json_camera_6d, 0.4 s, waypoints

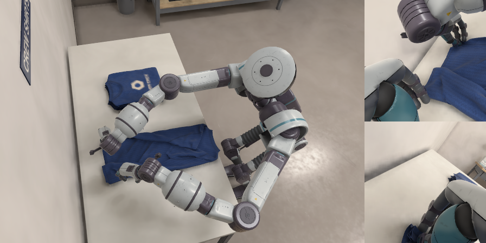R -438 115 1703, -10 43 90, -33 -87 37, 0, tips 23 50 151, 30 69 154, 6 69 153. L -254 285 1476, -6 57 82, 94 30 -14, 40, tips 21 -28 153, 30 -88 155, 6 -88 155. Base. Camera 1509, 6 -57 -82
{"right": {"position": [-0.438, 0.115, 1.703], "rotation": [-0.938, 0.261, -0.227, -0.332, -0.866, 0.375], "gripper": 0.000, "thumb": [0.023, 0.050, 0.151], "index": [0.030, 0.069, 0.154], "middle": [0.006, 0.069, 0.153]}, "left": {"position": [-0.254, 0.285, 1.476], "rotation": [0.327, -0.764, 0.556, 0.943, 0.302, -0.139], "gripper": 0.040, "thumb": [0.021, -0.028, 0.153], "index": [0.030, -0.088, 0.155], "middle": [0.006, -0.088, 0.155]}, "base": [0.000, 0.000, 0.000]}

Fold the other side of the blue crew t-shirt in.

{"right": {"position": [-0.438, 0.106, 1.691], "rotation": [-0.938, 0.261, -0.230, -0.336, -0.847, 0.411], "gripper": 0.000, "thumb": [0.024, 0.065, 0.146], "index": [0.029, 0.057, 0.150], "middle": [0.007, 0.066, 0.152]}, "left": {"position": [-0.254, 0.284, 1.476], "rotation": [0.327, -0.764, 0.556, 0.943, 0.302, -0.139], "gripper": 0.040, "thumb": [0.021, -0.028, 0.153], "index": [0.030, -0.088, 0.155], "middle": [0.006, -0.088, 0.154]}, "base": [0.000, 0.000, 0.000]}
